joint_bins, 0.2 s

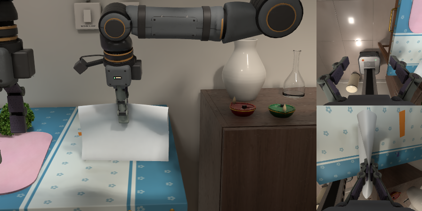R joints 7 15 84 -2 -93 4, 457 -370 110, -2 -27 -96, -9 -96 27, 1. L joints 53 -22 25 -13 -81 20, 605 -10 181, 0 0 -100, 0 -100 0, 106. Torso joints 859. Camera 407 525 393, -3 -96 -28, -100 4 -1

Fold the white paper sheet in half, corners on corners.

129 111 129 87 124 127 0 128 128 128 128 128 128 255 128
